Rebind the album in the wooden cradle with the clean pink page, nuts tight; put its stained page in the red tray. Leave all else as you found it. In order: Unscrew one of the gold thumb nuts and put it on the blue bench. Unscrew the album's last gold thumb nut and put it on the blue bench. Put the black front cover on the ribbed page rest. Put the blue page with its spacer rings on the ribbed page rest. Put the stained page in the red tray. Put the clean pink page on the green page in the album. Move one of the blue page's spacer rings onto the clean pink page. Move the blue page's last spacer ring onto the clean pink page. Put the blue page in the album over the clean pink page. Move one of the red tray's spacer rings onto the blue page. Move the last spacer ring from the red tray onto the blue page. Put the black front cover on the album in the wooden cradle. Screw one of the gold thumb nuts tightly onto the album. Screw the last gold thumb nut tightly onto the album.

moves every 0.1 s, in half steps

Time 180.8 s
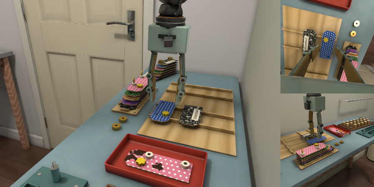C524 R526576424499600501404499529075e446409401

R501522502499508498500
hold
hold
hold
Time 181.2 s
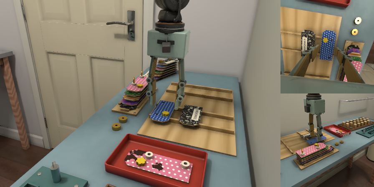C524 R526580425500600500406500534075e447410402

hold
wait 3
R500508500
R500514500
R500518500
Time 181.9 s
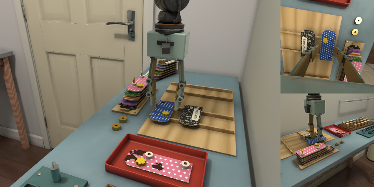C524 R526581425500600500406500534075e447411402

R500516500500502500500
R500512500
R500510500
hold
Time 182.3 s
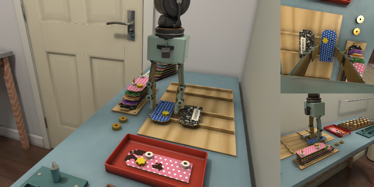C524 R526584425500600500406500534075e449413403

hold
hold
R500500500500500500489
hold
hold
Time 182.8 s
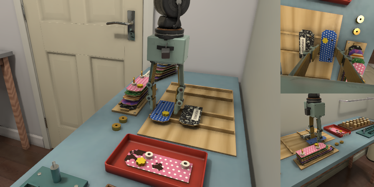C524 R526584425500600500406500534067e449413403

hold
hold
R500500500500500500497
hold
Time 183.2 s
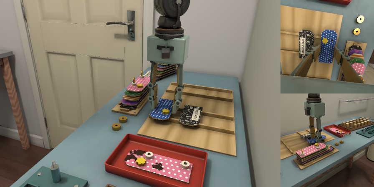C524 R526584425500600500406500534062e449413403

hold
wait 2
R500490500
R500478500
R500462500
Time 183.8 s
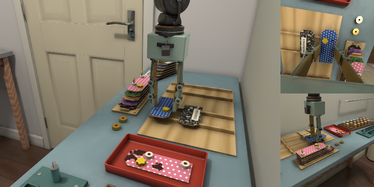C524 R526581425500600500406500534062e448412402

R500448500
R498432501
R497422503
R495426515
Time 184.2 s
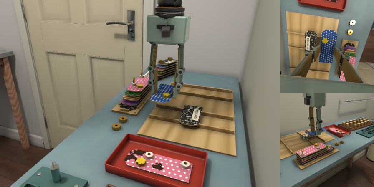C524 R525567425500600500406500534062e441405400

R490440527
R479460543
R472474559
R462488579
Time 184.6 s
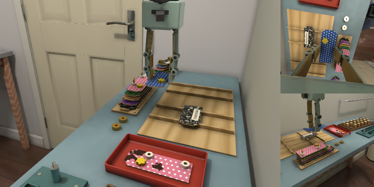C524 R521559435500600500406500535062e434401403

R454496594
R451502602
R452502599
R457504589
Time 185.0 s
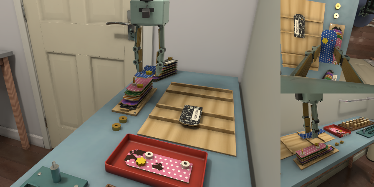C524 R511559455501600499406501535062e429400414

R462508579
R472516559
R480524541
R490524520
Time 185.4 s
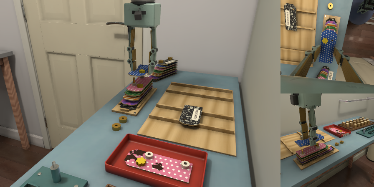C524 R505563466500600499406501535062e427401421

R497518510
R501508502
hold
hold
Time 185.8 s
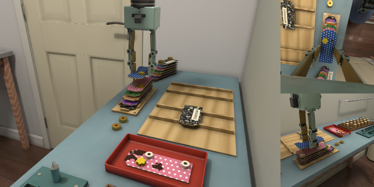C524 R505564467500600500406500534062e428402422

hold
hold
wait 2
R500506500
R500510500
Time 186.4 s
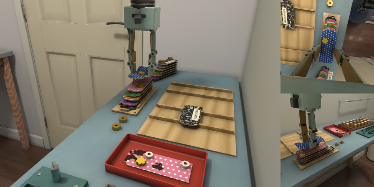C524 R505565467500600500406500534062e428402422

R498514501
R498512501
R498510501
R500510500
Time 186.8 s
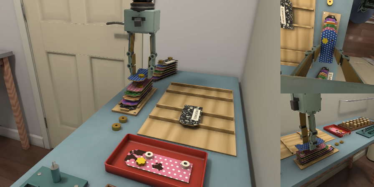C524 R505567467500600500406500534062e429403423

R500508500
R500508500
R500504500
hold
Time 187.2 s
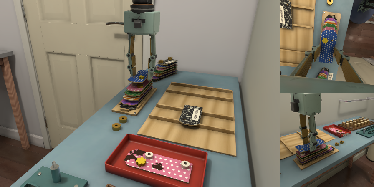C524 R505569467500600500406500534062e430404423

hold
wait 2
R500506500
R500510500
R500516500
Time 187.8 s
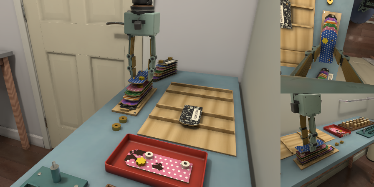C524 R505570467500600500406500534062e430404424

R500516500
R500514500
R500510500500500500516
hold
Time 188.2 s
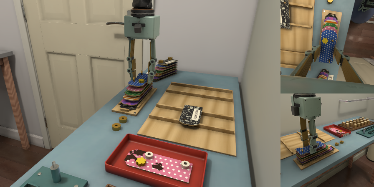C524 R505573467500600500406500534065e432406424

hold
hold
hold
hold
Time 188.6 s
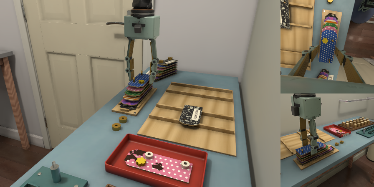C524 R505573467500600500406500534078e432406424

R500488500
R500476500
R500460500
R499454498500500500460
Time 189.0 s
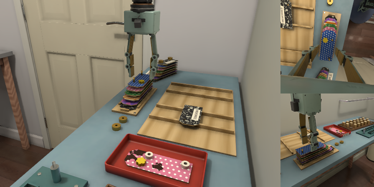C524 R505567467500600500406500534078e430404423

R500458489500500500460
R502470474500500500460
R502482446500502500460
R503488418498504501468
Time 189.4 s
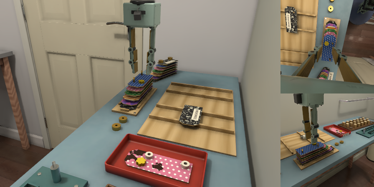C524 R505561462501600500406500535046e426400418

R505494392498506501500
R507496379500506500500
R507498368500506500500
R506500366498506501500
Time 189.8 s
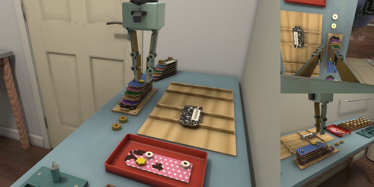C524 R506560438501600502408500539029e426395405

R507500368
R507500368496504501500
R507500368496506501500
R507500368496506501500
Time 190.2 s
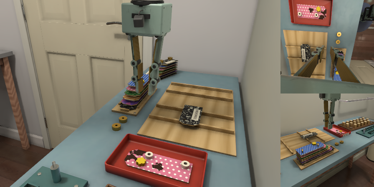C524 R508560407500600502409499542029e426393391

R505500369496506499500
R505500369496506499500
R507502375
R507506381494504500500
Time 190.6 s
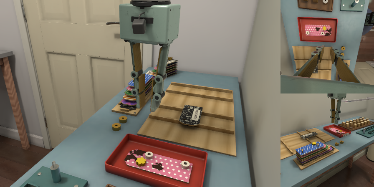C524 R510561381500600502411499545029e426392377

R506520401494506500500
R505536422
R504558446496504499500
R503572465496504499500
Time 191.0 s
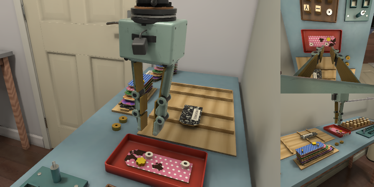C524 R510569366500600502413499549029e431395368

R500576483496504499500
R501566496
R500544500
R501526502
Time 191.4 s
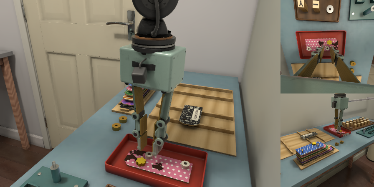C524 R510581365500600500413500550029e440401367

R501512502
hold
hold
hold
hold
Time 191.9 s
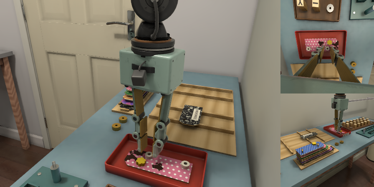C524 R510582365500600500413500550029e441402368

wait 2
R500506500
R500512500
R500518500
R500516500
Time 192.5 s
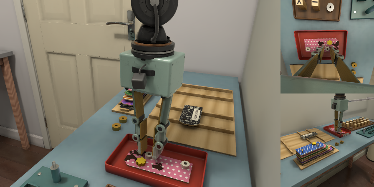C524 R510584365500600500413500550029e442403368

R500514500
R500512500
hold
hold
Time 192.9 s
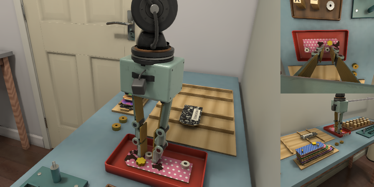C524 R510586365500600500413500550029e444404368

hold
R500500500500500500487
hold
hold
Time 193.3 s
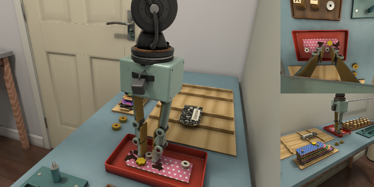C524 R510586365500600500413500550028e444404368

hold
hold
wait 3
R500490500
R500476500500502500500
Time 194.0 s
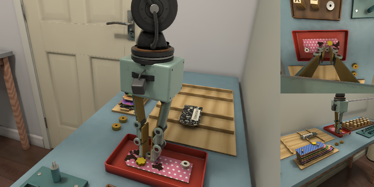C524 R510586365500600500413500550019e443404368

R500456500500508500500
R500442500500514500500
R499424503501520502500
R499414509501526502500
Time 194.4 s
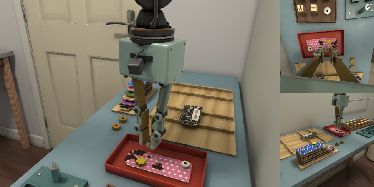C524 R510574365501600500418501557019e436398368

R498418524501530502500
R495434540501530502500
R492456562501530502500
R490472582501532502500
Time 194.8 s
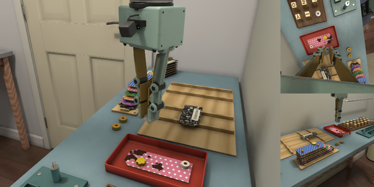C524 R509560373500600500432500573019e426391372

R488488604501534502500
R484498618501534502500
R483500622502534499500
R484500624504536499500
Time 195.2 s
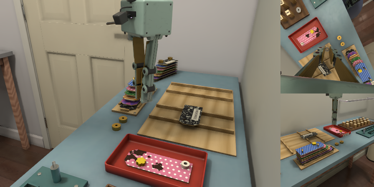C524 R506559396500600498452502588019e423390384

R482500625504536501500
R482502625504536501500
R484502624504534501500
R484500624506534500500
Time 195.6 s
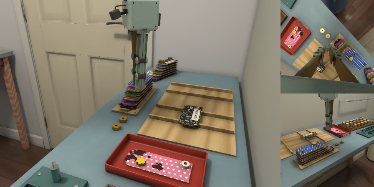C524 R503559418500600497474503596019e422391397

R484500624506534500500
R485502620504534501500
R485504609504532501500
R489508595504530501500
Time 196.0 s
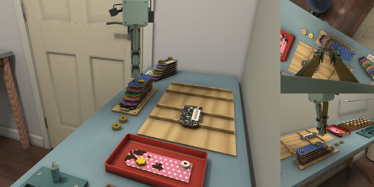C524 R499559445500600498500502600019e421394410

R492512573506524500500
R494518555504520501500
R496522531504514501500
R499518515504510501500
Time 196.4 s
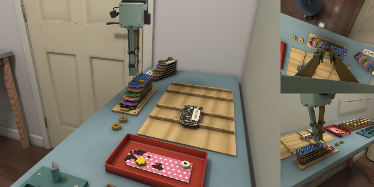C524 R497561457500600499515501599019e422396417

R501510502
hold
hold
R500500500
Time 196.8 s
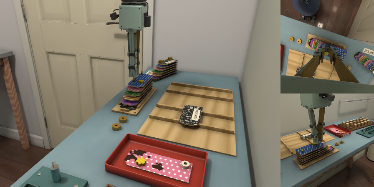C524 R497563458500600501517500598019e423397416

hold
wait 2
R500504500
R500508500
R501510502
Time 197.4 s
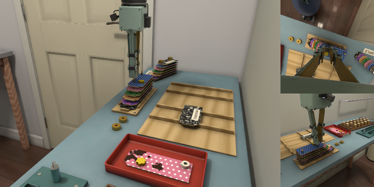C524 R497564458500600500517500598019e423397417

R501510502
R500508500
R500508500
hold
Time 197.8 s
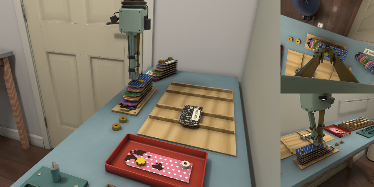C524 R497566458500600500517500598019e424398417

R500502500
hold
hold
R500508500
R500516500
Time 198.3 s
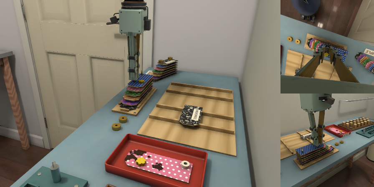C524 R497567458500600500517500598019e424398417

R500520500
R500516500499500498510
R500508500
hold
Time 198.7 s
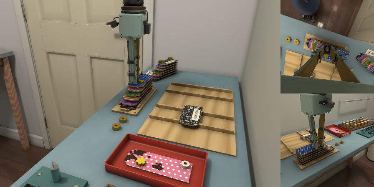C524 R497570458500600500517500598029e426399419

hold
hold
hold
R500488500
R500476500
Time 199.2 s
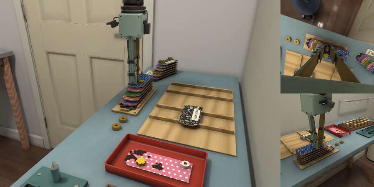C524 R497569458500600500517500598029e425399418

R499466498
R502466495
R509472476
R518478454
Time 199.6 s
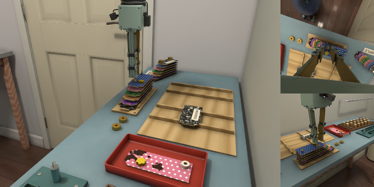C524 R497563457501600500517500598029e422396415

R526488423
R533494402
R538498385
R543498379498500501500
